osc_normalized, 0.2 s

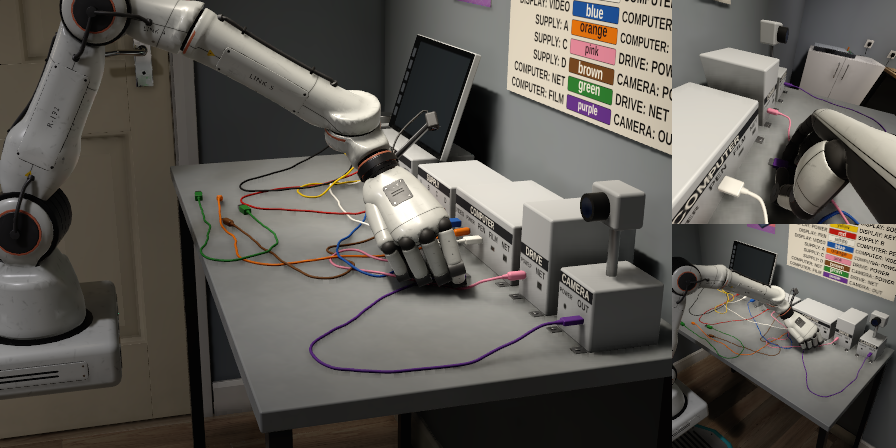R 686 -238 798, 42 0 -91, -4 -100 -2, 5, tips 24 48 154, 25 86 157, 9 62 105, -14 57 93, -30 56 85. Base. Camera 195 -1502 1327, 23 92 -31, 97 -24 -1

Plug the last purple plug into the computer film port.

[0.001, 0.005, -0.016, 0.000, 0.000, 0.000, 0.93, 0.000, 0.000, 0.000, 0.000, 0.000, 0.000, 0.000, 0.000, 0.000, 0.000, 0.000, 0.000, 0.000, 0.000, 0.000, 0.000, 0.000, 0.000]
